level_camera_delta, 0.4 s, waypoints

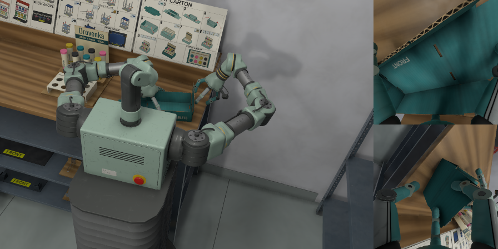R 184 1141 1425, -50 87 -2, -87 -50 -3, 74, tips 0 -45 146, 39 22 146, -39 22 146. L -36 1213 1416, 21 98 1, -98 21 -3, 142, tips 0 109 127, 95 -55 129, -95 -55 129. Base. Camera 1232, 7 68 73, 99 -11 0

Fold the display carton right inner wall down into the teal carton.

R449513499500500497501i500501501m500500500 L503510499500502492500t500493505i501499499m498499498 B500500500
